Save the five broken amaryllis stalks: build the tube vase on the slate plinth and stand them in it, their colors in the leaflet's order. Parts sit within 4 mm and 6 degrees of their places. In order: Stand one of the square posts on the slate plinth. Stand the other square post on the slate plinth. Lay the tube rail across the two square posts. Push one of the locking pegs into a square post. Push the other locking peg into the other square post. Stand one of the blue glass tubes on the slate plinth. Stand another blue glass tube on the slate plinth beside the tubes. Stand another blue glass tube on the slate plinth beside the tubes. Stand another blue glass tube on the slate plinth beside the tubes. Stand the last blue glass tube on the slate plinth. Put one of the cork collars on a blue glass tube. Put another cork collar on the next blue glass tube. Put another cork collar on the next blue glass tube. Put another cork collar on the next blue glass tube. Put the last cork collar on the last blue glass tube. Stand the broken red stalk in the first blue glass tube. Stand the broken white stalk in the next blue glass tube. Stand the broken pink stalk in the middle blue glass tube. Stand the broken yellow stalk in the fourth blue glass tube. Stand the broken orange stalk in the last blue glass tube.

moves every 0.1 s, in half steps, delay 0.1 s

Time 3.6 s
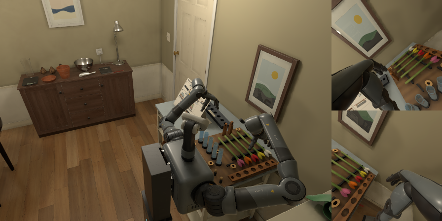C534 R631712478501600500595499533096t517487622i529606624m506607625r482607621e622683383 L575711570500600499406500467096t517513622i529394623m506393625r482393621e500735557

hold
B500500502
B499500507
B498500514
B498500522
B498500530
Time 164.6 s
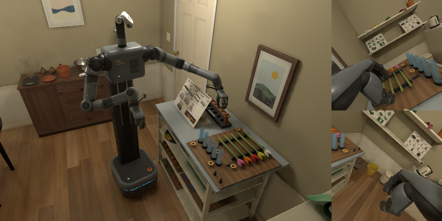C534 R458720534500600500541500409025t517526623i525567625m506568625r487540567e365706570 L608737615498593463465534587043t517483624i526424625m506424625r487460566e527678694

L482498465514526475500e510488493
L480498465514526477500
L476498460514526477500
L471500458514524475500
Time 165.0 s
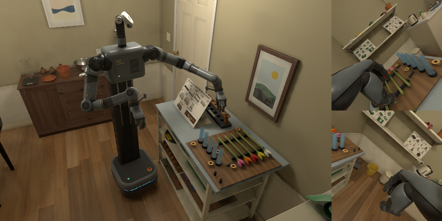C534 R458720534500600500541500409025t517526623i525567625m506568625r487540567e365706570 L604737607509596472489529595043t517483624i526424625m506424625r487460566e529676692

L465500454514526475500
L457500451514526477500
L445500444514526477500
L432500439514524477500
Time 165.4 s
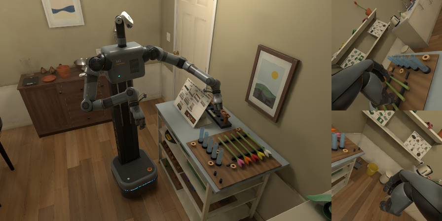C534 R458720534500600500541500409025t517526623i525567625m506568625r487540567e365706570 L597737597522595479512518598043t517483624i526424625m506424625r487460566e530674691

L420500437511522479500
L410500434509520481500
L404502434509518485500
L410510440509518487500
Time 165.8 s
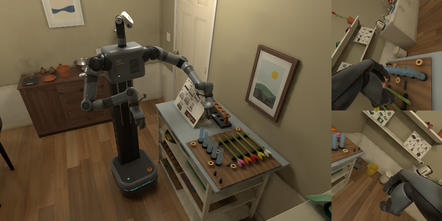C534 R458720534500600500541500409025t517526623i525567625m506568625r487540567e365706570 L579737583534593483530507595043t517483624i526424625m506424625r487460566e531674690

L433532454507514488500
L458550471503508492500
L481552487
L494544498
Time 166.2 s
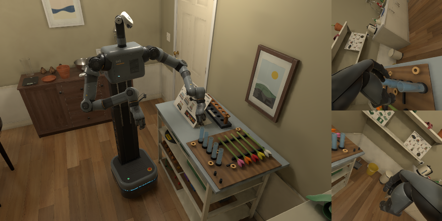C534 R458720534500600500541500409025t517526623i525567625m506568625r487540567e365706570 L567744574539591484538500593043t517483624i526424625m506424625r487460566e530680685

L500524500500500500500
hold
hold
hold
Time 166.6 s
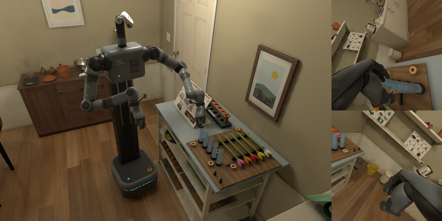C534 R458720534500600500541500409025t517526623i525567625m506568625r487540567e365706570 L567749574539591484538500593043t517483624i526424625m506424625r487460566e529683683

hold
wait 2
L500520504502500500500
L500540506
L500546502
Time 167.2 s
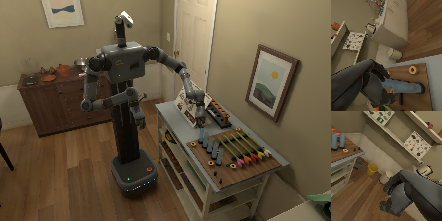C534 R458720534500600500541500409025t517526623i525567625m506568625r487540567e365706570 L567750575539591485538500593043t517483624i526424625m506424625r487460566e528683683

L500540500
L500524500
hold
hold
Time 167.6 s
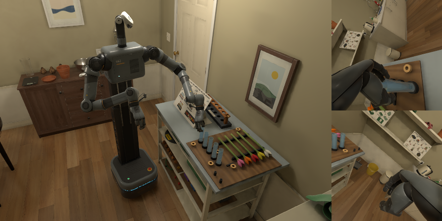C534 R458720534500600500541500409025t517526623i525567625m506568625r487540567e365706570 L567759575539591485538499593043t517483624i526424625m506424625r487460566e527686681

hold
Lt500493500i499505500m500506500
Lt500487500i499511500m500512500
Li499512500m500512500
Lt500497499i500501500m500502499
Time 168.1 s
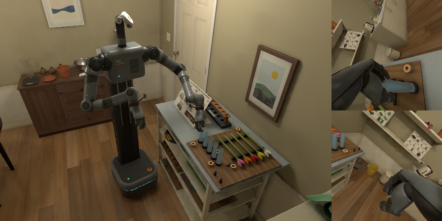C534 R458720534500600500541500409025t517526623i525567625m506568625r487540567e365706570 L567759575539591485538499593033t517477624i526428625m506429625r487460566e527686681

Lt501491497i500501499m500503497r500500498
Lt501483495i500503498m500506496r500500497
Lt501482495i499507498m500509497
Li499508498m500511497r500500497
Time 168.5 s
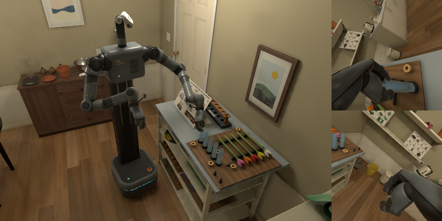C534 R458720534500600500541500409025t517526623i525567625m506568625r487540567e365706570 L567759575539591485538499593025t517472623i525432624m506430624r487460565e527686681

Lt500490498i500505499m500508498r500500497
hold
Lt501489497r500500497
hold
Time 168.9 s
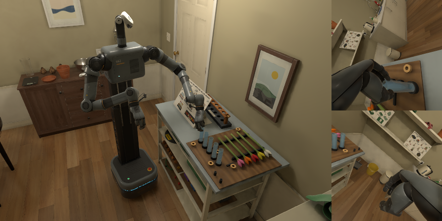C534 R458720534500600500541500409025t517526623i525567625m506568625r487540567e365706570 L567759575539591485538499593025t517473623i525433624m506431624r487460561e527686681

hold
L498476500r500499498
L498452500
L500426502
